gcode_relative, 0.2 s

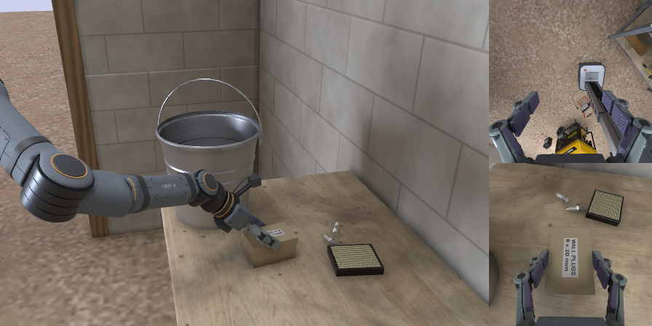R 484 -627 62, 58 -43 -70, -59 -81 1, 76. L 402 336 469, 0 0 -100, 0 -100 0, 106. Camera -332 -1066 682, 77 48 -42, 52 -85 0

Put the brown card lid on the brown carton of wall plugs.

T1 G91 G1 X0.4 Y0.2 Z-5.0 A0.0 B0.0 C0.0 S72.9
